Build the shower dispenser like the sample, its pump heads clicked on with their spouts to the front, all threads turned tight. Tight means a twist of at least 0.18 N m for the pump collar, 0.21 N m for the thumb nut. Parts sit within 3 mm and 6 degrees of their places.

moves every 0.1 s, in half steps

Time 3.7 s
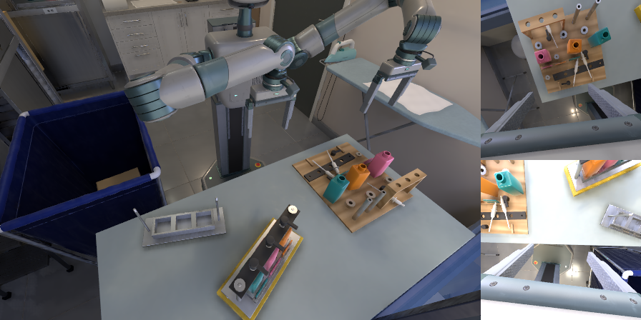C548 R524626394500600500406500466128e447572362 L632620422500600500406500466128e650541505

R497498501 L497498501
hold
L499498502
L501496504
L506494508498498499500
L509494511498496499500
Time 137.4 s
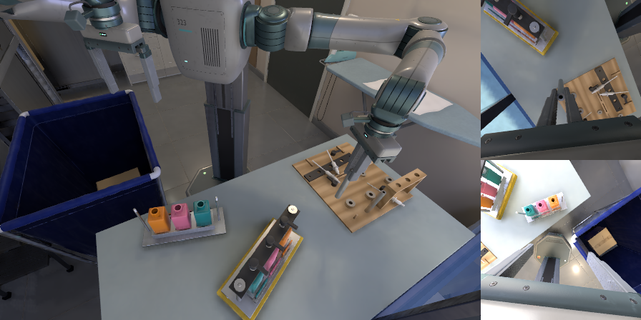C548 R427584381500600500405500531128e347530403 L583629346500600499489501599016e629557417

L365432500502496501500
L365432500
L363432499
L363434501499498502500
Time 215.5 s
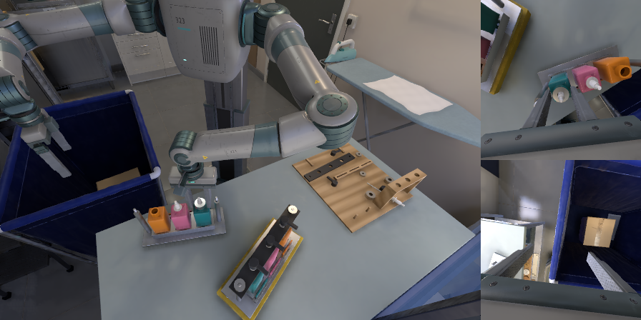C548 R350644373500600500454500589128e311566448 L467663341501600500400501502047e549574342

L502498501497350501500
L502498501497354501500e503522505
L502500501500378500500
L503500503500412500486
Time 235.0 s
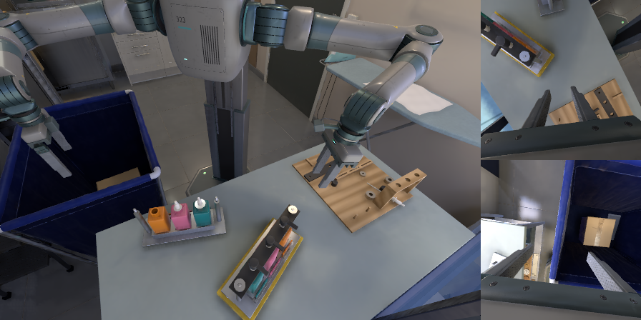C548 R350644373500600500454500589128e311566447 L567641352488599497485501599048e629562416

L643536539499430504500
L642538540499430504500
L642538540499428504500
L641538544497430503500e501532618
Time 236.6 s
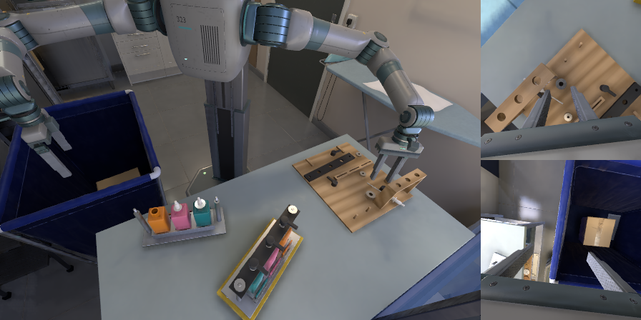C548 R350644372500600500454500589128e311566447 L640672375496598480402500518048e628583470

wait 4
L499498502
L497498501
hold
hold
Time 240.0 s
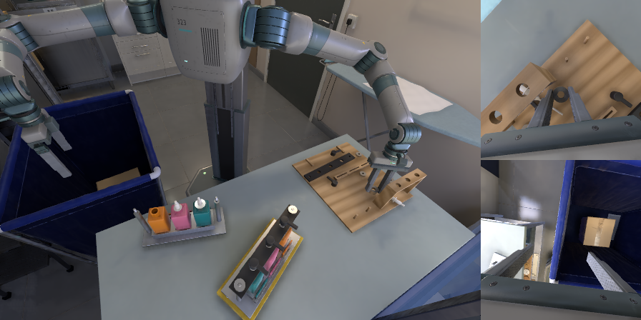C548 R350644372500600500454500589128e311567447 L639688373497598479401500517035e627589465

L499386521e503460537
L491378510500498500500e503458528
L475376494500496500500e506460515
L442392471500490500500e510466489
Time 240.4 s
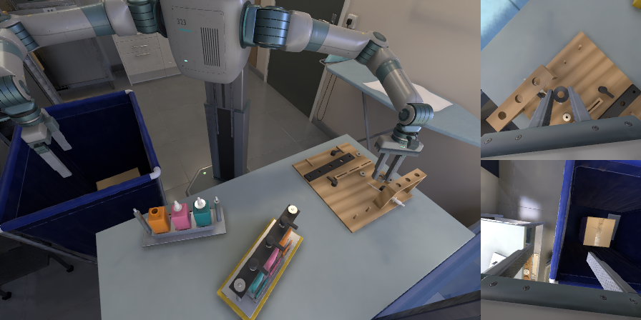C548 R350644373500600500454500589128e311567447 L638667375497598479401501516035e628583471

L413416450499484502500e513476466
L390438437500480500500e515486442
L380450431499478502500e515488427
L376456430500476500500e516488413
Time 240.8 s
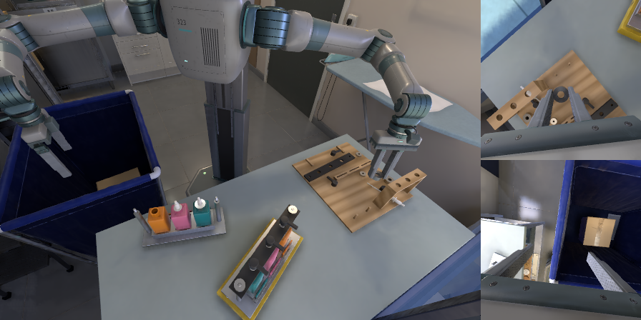C548 R350644373500600500454500589128e311567447 L626657367499598479400501508035e630580464

L373458431499476502500e514484399
L373458433499476502500e511484390
L372456435499476502500
L368456440499476502500
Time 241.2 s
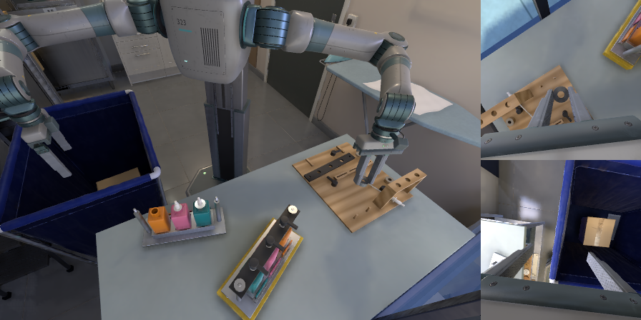C548 R350644372500600500454500589128e311567447 L603649354502598479400500493035e632577448

L366456446500476500500
L365456449500476500500
L364456451500476500500
L364456453499476502500
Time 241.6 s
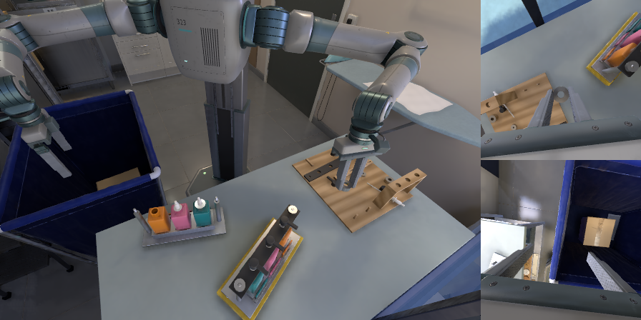C548 R350644372500600500454500589128e311567447 L585643347505598479402501481035e631569426

L363458455499476502500
L363460457499476502500
L359464460499476502500e427428337
L356474463499474502500
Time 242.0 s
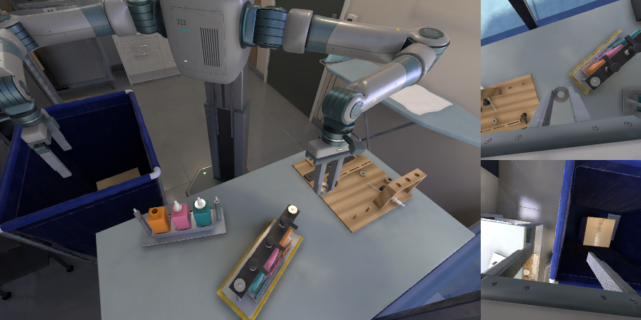C548 R350644372500600500454500589128e311567447 L563637339507598480405501469035e624559401

L355484467499474502500
L353492473500474500500
L351496479500474500500e374446351
L350498482499474502500e366454363
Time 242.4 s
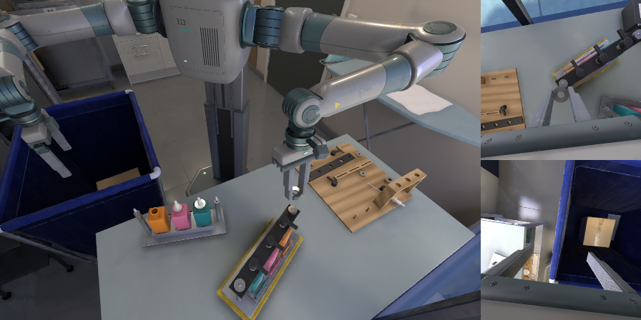C548 R350644372500600500454500589128e311567447 L540635333510598481410501455035e607549376

L351500487499476502500e360460376
L351502493499476502500
L349506499499476502500
L349510505499476502500
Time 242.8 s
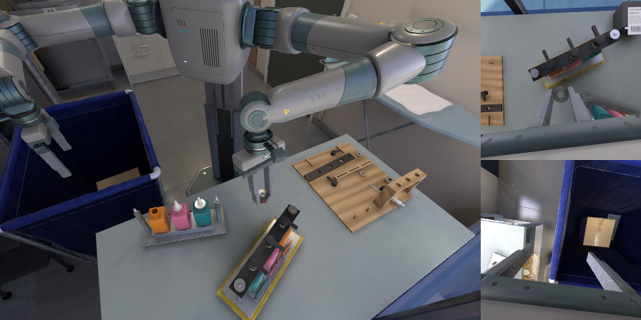C548 R350644373500600500454500589128e311567448 L517635331513598483417501444035e585543358

L350516510499476502500e344498417
L351518510499476502500e338504428
L353520513499476502500e339508439
L352522515499476502500e340514449
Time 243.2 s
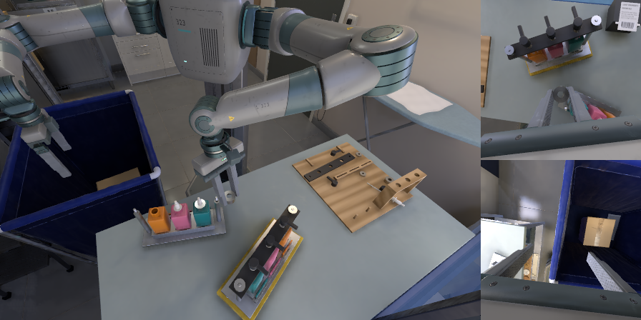C548 R350644373500600500454500589128e311567448 L490638332515598485427501432035e560543345

L352520515499476502500
L354522515499476502500
L359520513499476502500
L378518513499480502500
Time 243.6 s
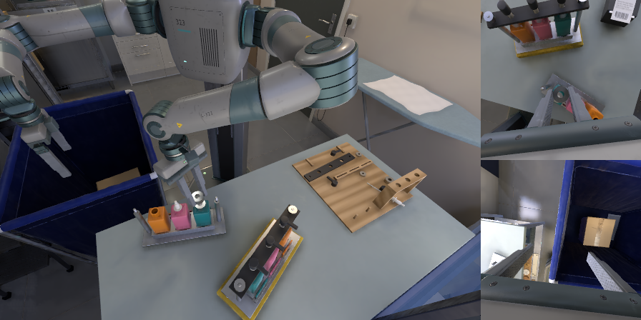C548 R350644373500600500454500589128e311567448 L467642334517598487437501422035e535546340

L404512511499484502500e401518495
L441508508
hold
hold
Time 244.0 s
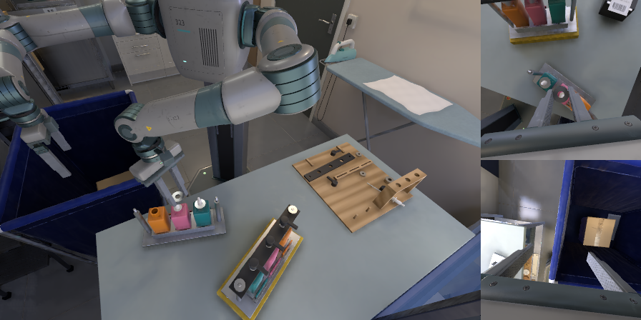C548 R350644373500600500454500589128e311567448 L454644335518598488443501418035e523549339

hold
hold
hold
hold
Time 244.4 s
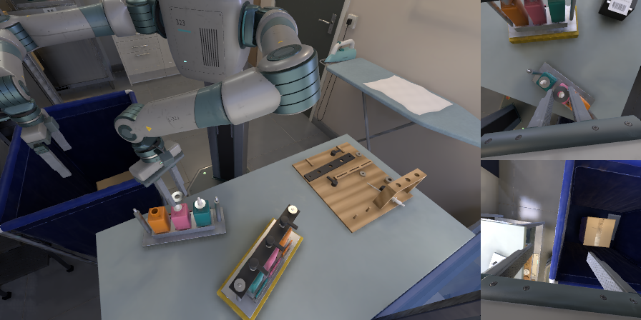C548 R350644373500600500454500589128e311567448 L454644335517598488443500418035e522549339

hold
L504498501
L506498500
hold
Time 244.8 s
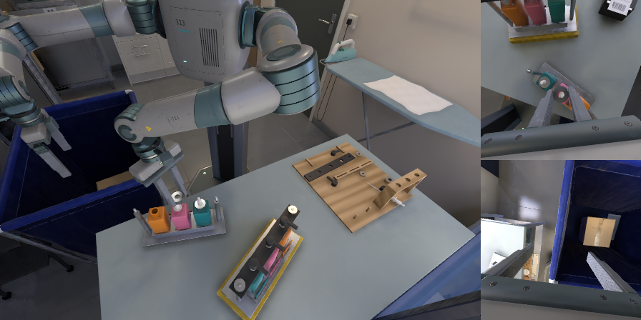C548 R350644373500600500454500589128e311567448 L454644335517598488443500418035e522549339

hold
hold
hold
L491510510
L480526517
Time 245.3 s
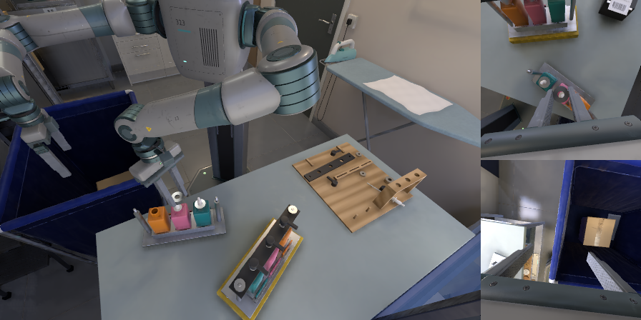C548 R350644373500600500454500589128e311567448 L453645335517598488443500418035e522549339

L474548521
L477566518
L486574512
L496572507e475550500
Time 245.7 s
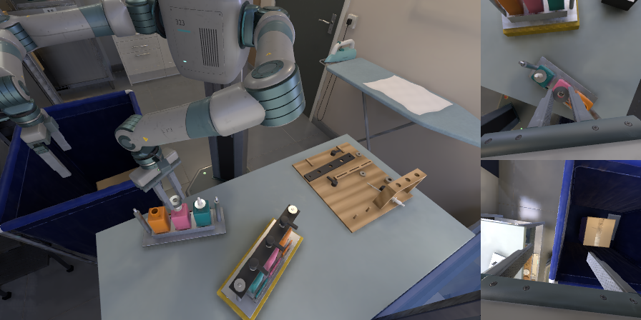C548 R350644373500600500454500589128e311567448 L450655337518598488443501418035e517555339

L501556504e485536499
L503540503
L503522503
L501510503
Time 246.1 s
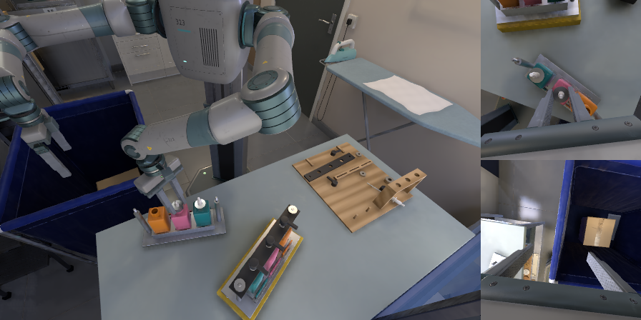C548 R350644373500600500454500589128e311567448 L450661338517598488443500418035e515560339

hold
hold
hold
L502498501500500500511
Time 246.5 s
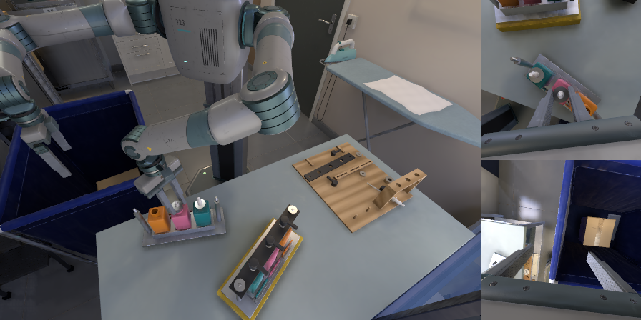C548 R350644373500600500454500589128e311567448 L449662338517598488443500418035e515560339

hold
hold
hold
L503498503499500502500
L503498503505500510500
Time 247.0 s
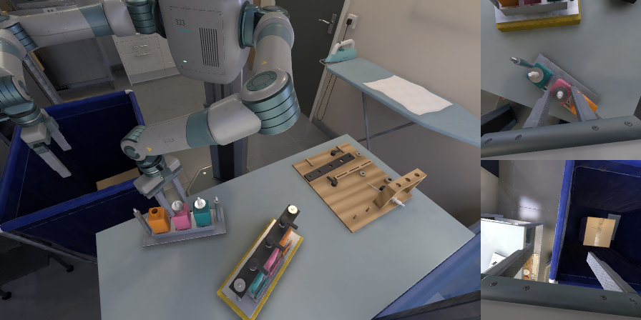C548 R350644373500600500454500589128e311567448 L449662338517598488443501418046e515560339

L501500503512500521500
L501504503518500527500
L501506503520500530500
L501506503514500521500
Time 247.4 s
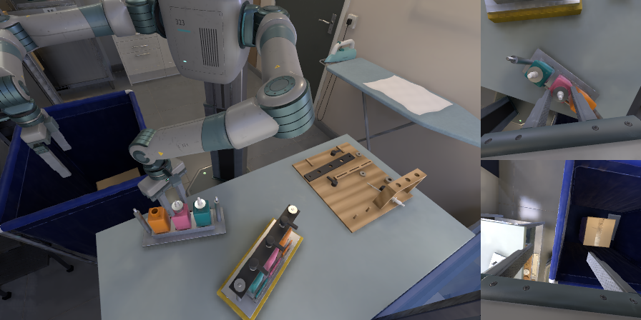C548 R350644373500600500454500589128e311567448 L449662338508600495443500418046e525563339

hold
hold
L499498502
hold
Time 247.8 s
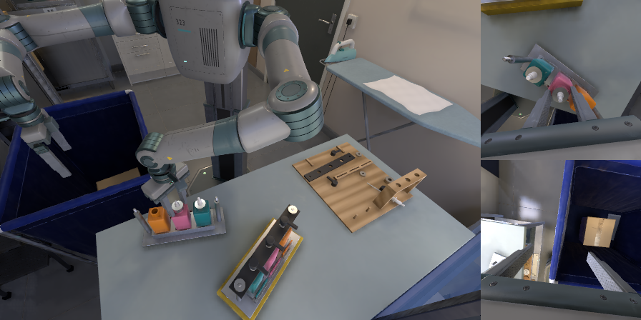C548 R350644373500600500454500589128e311567448 L449663338500600499442500418046e528564339

hold
L506498502
L505498504502496501500
L505498504502480501500
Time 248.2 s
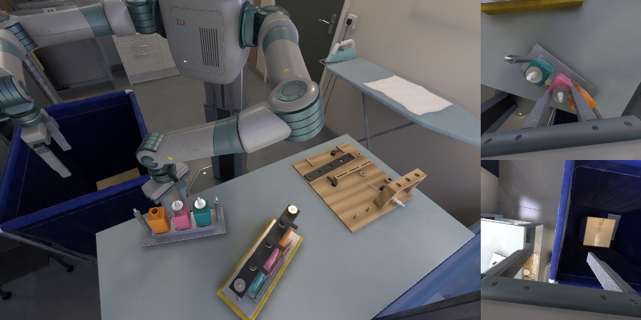C548 R350644373500600500454500589128e311567448 L449663338500600500443500418046e529564339

L503498503502466501487
L503500503500484500500e500500500
L504500501500518500500
L503500503500568500500
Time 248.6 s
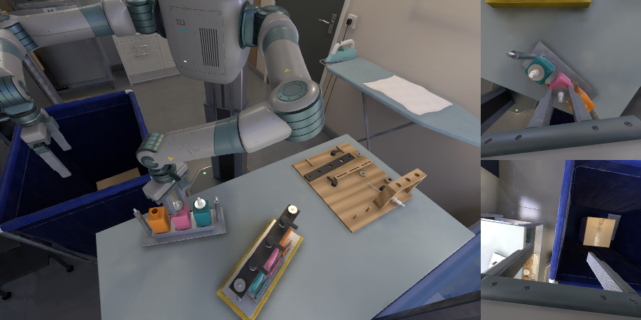C548 R350644373500600500454500589128e311567448 L449663338500600500447500416036e529565339

L502500501500608500500e492492499
L502500501500634500496
L502500501500646500500
L504500501500650500500e494494500
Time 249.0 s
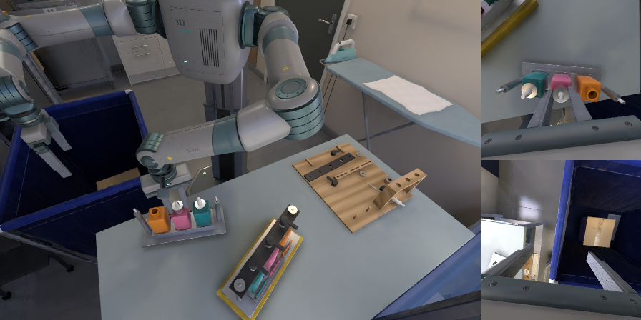C548 R350644373500600500454500589128e311567448 L449663338500600500405500470036e528563339

L504500501500646500500
L504500501500620500500
L504500501500592500500
L504500501500568500500
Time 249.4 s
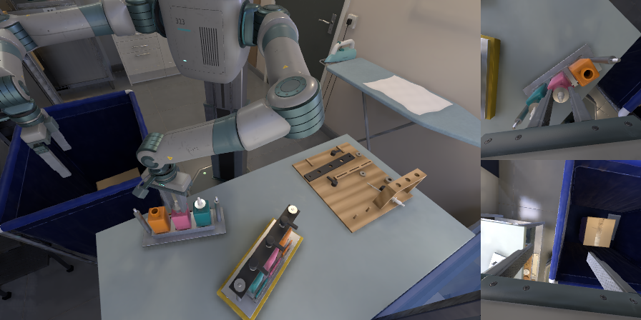C548 R350644373500600500454500589128e311567448 L449663338500600500406500533036e528562339

L504500501500556500500e494500500
L504500501500552500500
L503500503500556500500
L503500503500580500500e492494499
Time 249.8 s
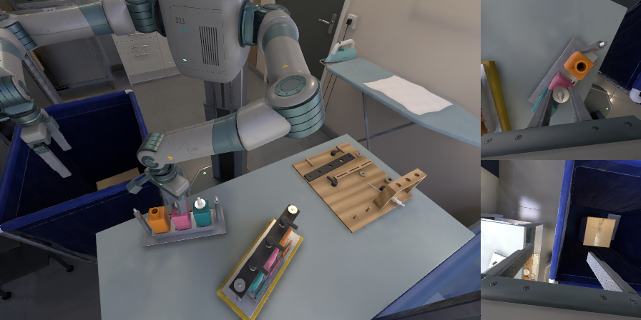C548 R350644373500600500454500589128e311566448 L449663338500600500420500560036e528562339

L503500503500610500500
L502500501500634500500
L504500501500646500500e492496499
L504500501500650500500
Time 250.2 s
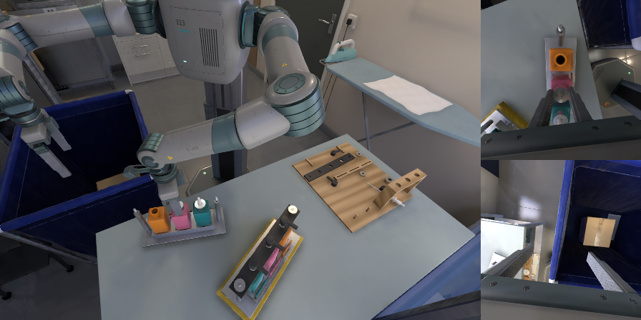C548 R350644373500600500454500589128e311567448 L449663338500600500478500598036e527561339

L504500501500650500500
L504500501500650500500e492498499
L504500501500652500500
L504500501500652500500
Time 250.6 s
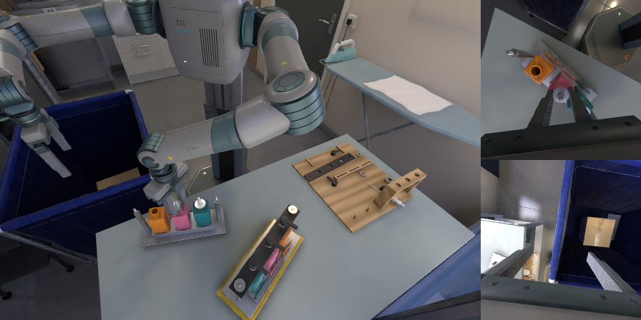C548 R350644373500600500454500589128e311567448 L449663338500600500557500582036e527560339

L503500503500652500500e492500499
L503500503498652499500
L504500501498652499500e489496501
L504500501500652500500
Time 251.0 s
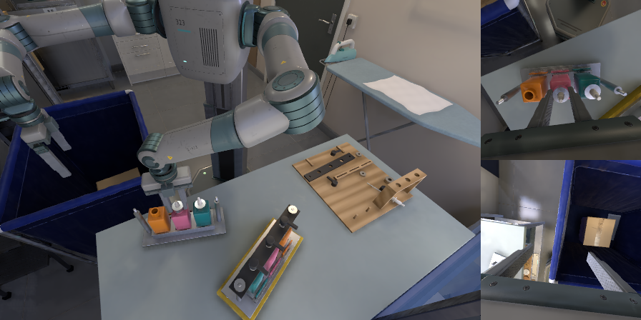C548 R350644373500600500454500589128e311567448 L449663338500600500599500514036e527559339

L502500501500652500500e487496500
L502500501500652500500
L502500501500652500500
L504500501500652500500e494502500
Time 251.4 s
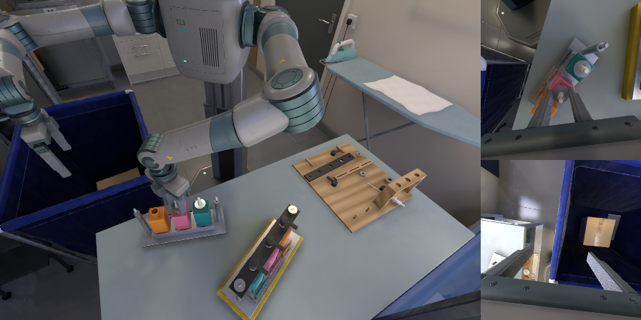C548 R350644373500600500454500589128e311567448 L449663338500600500583500445036e526559339

L504500501500646500500
L504500501500618500500
L502500501498584499500e494500500
L502500501498548499500
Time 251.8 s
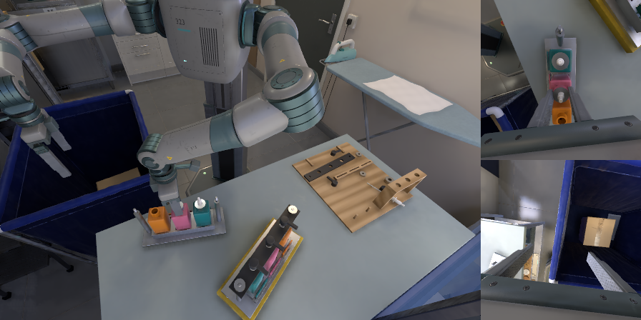C548 R350644373500600500454500589128e311567448 L449663338500600500530500404036e526558339

L502500501500524500500
L504500501500510500500
hold
hold
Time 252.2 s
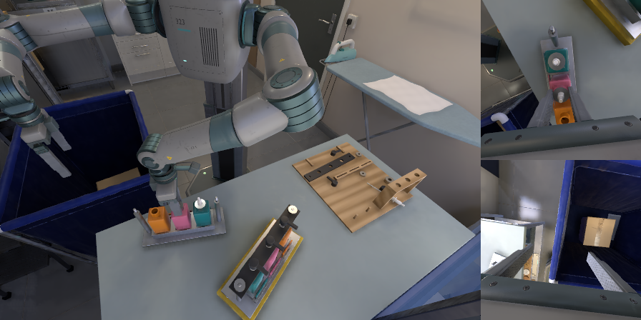C548 R350644373500600500454500589128e311567448 L449663338500600500519500402036e526558339

hold
L504500501500486500511
L504500501500468500500
L502500501500430500500e494504500
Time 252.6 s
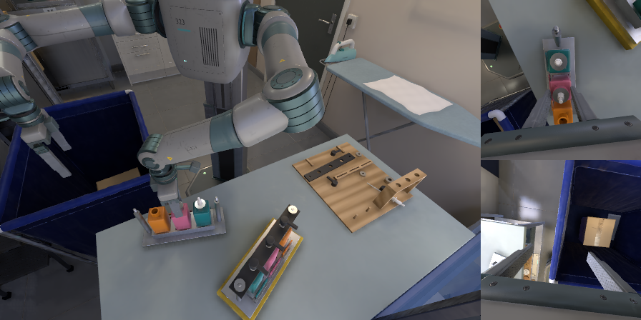C548 R350644373500600500454500589128e311567448 L449664338500600500525500403047e526558339

L501498503500394500500
L501498503500368500500e497502501
L501498503500354500500
L502498501500350500500
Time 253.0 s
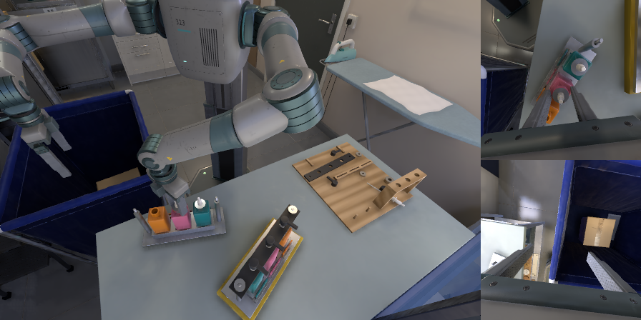C548 R350644373500600500454500589128e311567448 L449664338500600500583500445047e526559339

L502496501500348500500e500508500
L504498501500348500500
L503498503500348500500e496506499
L503500503500348500500
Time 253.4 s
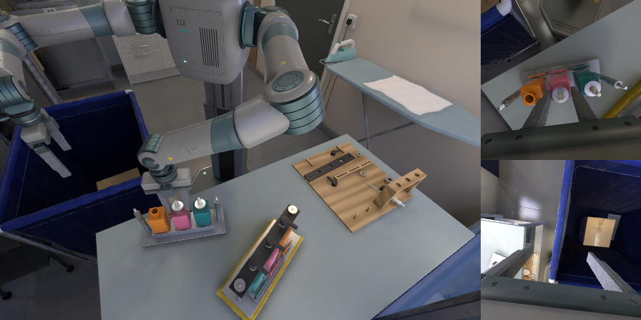C548 R350644373500600500454500589128e311567448 L449663338500600500597500524047e527560339

L501498503500348500500e496502499
L502498501500348500500
L502498501500348500500
L504498501500348500500e500510500
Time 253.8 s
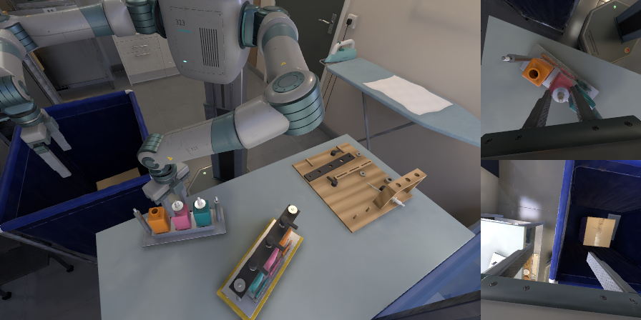C548 R350644373500600500454500589128e311567448 L449663338500600500548500588047e527560339

L504498501500348500500
L504498501500348500500e500506500
L501498503500348500500
L501498503500348500500
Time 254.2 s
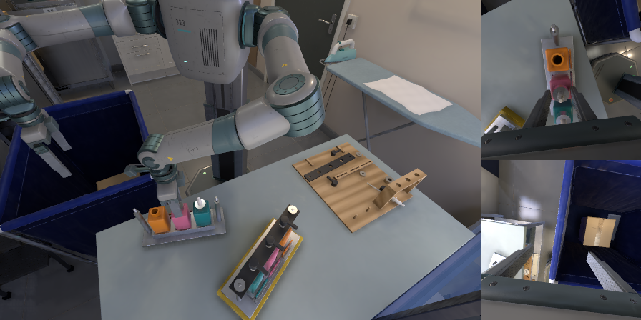C548 R350644373500600500454500589128e311567448 L449663338500600500467500595047e527561339

L501498503500348500500e500508500
L504500501500348500500
L504500501500348500500
L504498501500348500500e500510500
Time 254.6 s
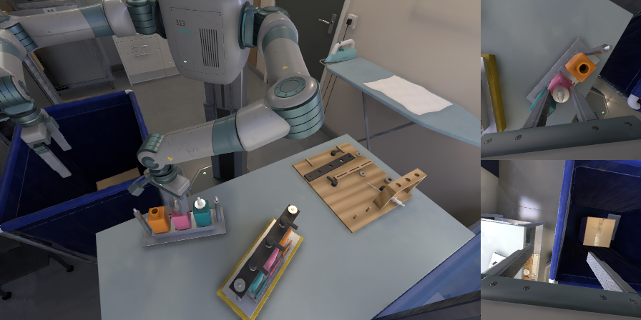C548 R350644373500600500454500589128e311567448 L449664338500600500408500540047e528563339

L504498501500348500500
L502498501500348500500e502510501
L501498503499348502500
L501498503499348502500e502510501
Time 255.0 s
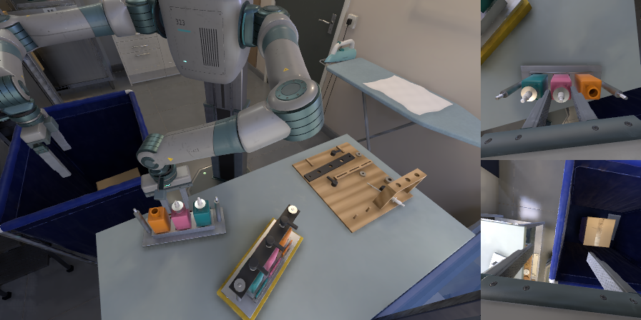C548 R350644373500600500454500589128e311567448 L449663338500600500409500459047e528564339

L503500503500352500500
L502498501500378500500
L502498501500412500486e500504500
L502498501500464500500
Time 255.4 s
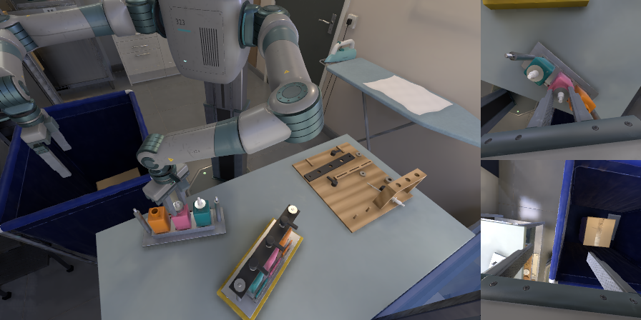C548 R350644373500600500454500589128e311567448 L449663338500600500451500413036e529565339

L504498501500514500500
L503498503500568500500
L503500503499608502500e494496500
L503500503499634502500
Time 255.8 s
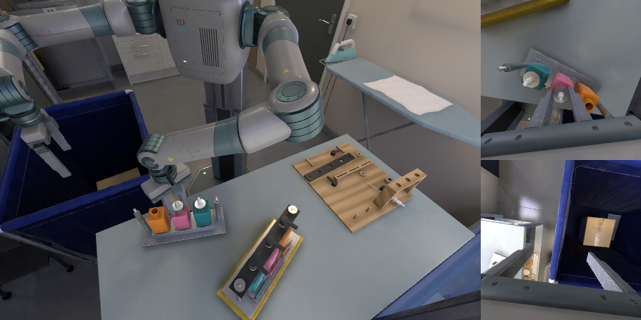C548 R350644373500600500454500589128e311567448 L449663338500600500430500429036e529565339

L503500503500646500500
L501500503500650500500e492494499
L501500503500650500500
L502500501500650500500
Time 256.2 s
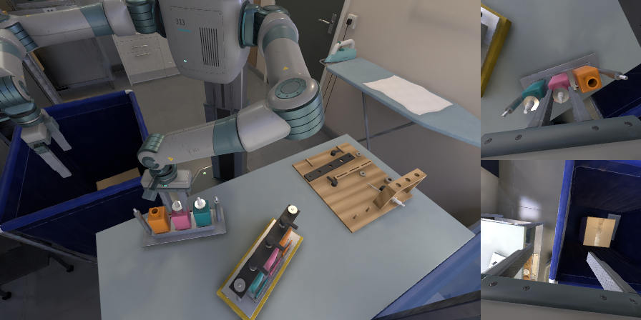C548 R350644373500600500454500589128e311567448 L449664338500600500400500501036e528563339

L503500503500652500500e492492499
L503500503500652500500
L503500503500652500500
L503500503501652498500e494498500
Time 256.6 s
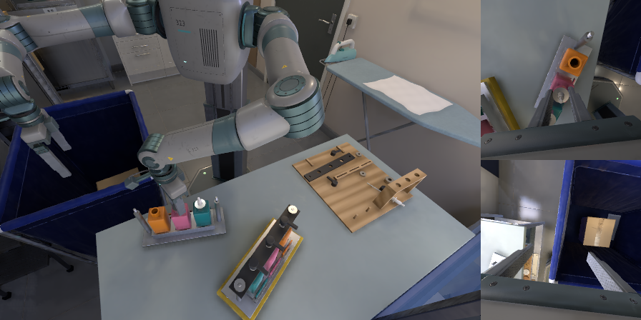C548 R350644373500600500454500589128e311567448 L449664338500600499441500580036e528562339

L503500503501652498500
L504500501501652498500e492492499
L504500501502650501500
L504500501502650501500
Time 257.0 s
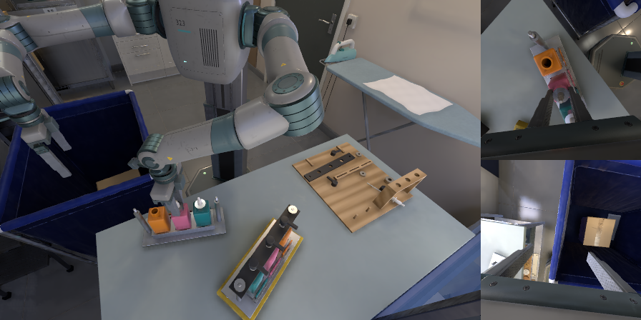C548 R350644373500600500454500589128e311567448 L449664338500600500519500598036e527561339

L504500501500652500500e494496500
L503500503500652500500
L503500503500652500500
L503500503501652498500e492496499
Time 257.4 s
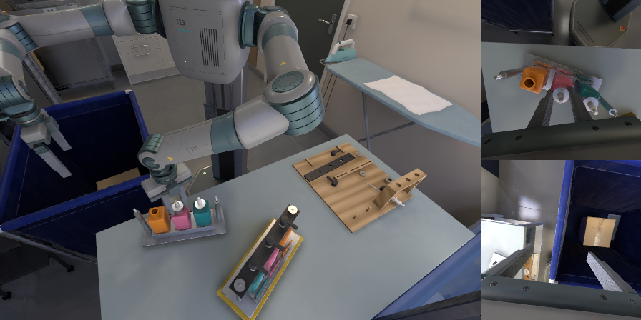C548 R350644373500600500454500589128e311567448 L449664338499600500585501553036e527560339

L504500501501652498500
L504500501501652498500
L504500501500650500500e494500498
L504500501500650500500
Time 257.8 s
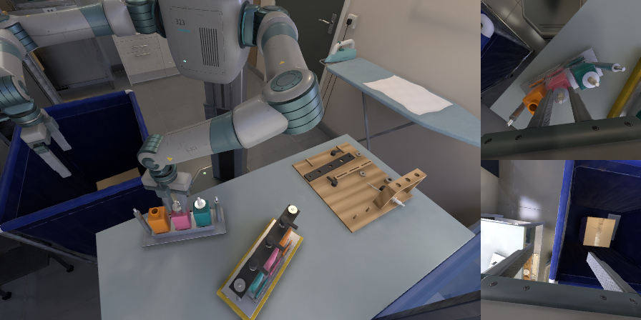C548 R350644373500600500454500589128e311567448 L449664338500600500599500483036e526560339

L504500501500652500500e491494501
L504500501500652500500
L504500501500646500500
L504498501500620500500
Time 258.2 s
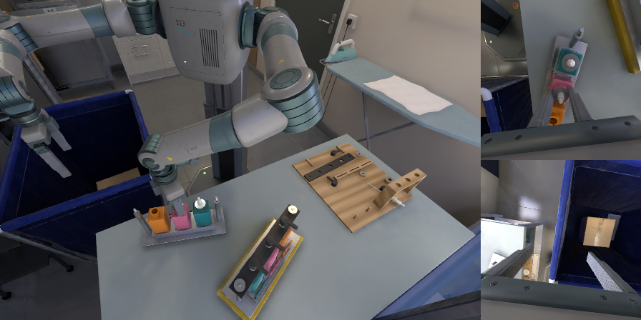C548 R350644373500600500454500589128e311567448 L449664338500600500547500412036e526559339

L504498501500586500500e494498500
L503498503500550500500
hold
L501498503
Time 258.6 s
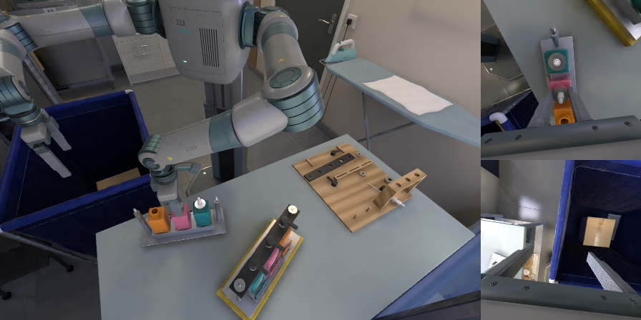C548 R350644373500600500454500589128e311567448 L449664338500600500520500402036e526558339

hold
hold
hold
L502498501500486500511
L502498501500468500500
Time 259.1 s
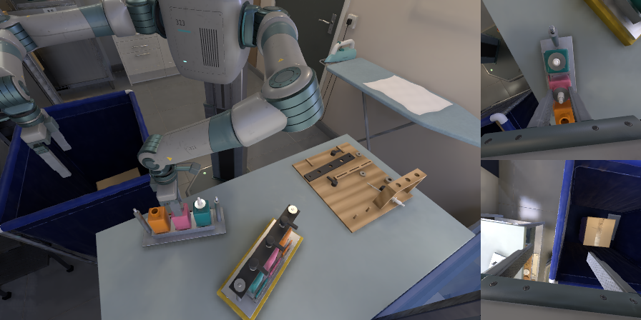C548 R350644373500600500454500589128e311567448 L449664338500600500521500402036e526558339

L504498501500430500500
L504498501500394500500e500504500
L503498503500368500500
L503500503500356500500
